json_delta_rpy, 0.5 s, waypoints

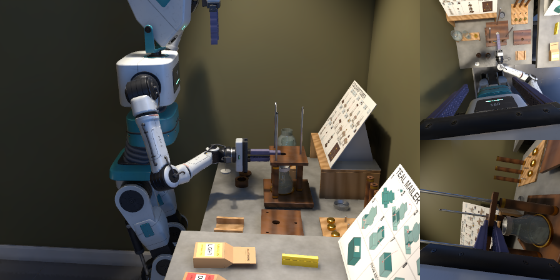R 544 -99 904, 100 -5 0, 0 0 -100, 12. L 303 4 1351, 0 0 -100, 0 -100 0, 128. Base. Camera 373 -1701 1555, -6 94 -34, 100 5 -3

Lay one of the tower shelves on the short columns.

{"right": {"position": {"x": -0.6, "y": -0.8, "z": -8.2}, "rotation": {"roll": 0.0, "pitch": -0.2, "yaw": -0.5}, "grip": 0.00}, "left": {"position": {"x": -0.1, "y": 0.0, "z": -0.1}}, "base": {"forward": 0.6, "left": 0.0, "turn_left": 0.0}}
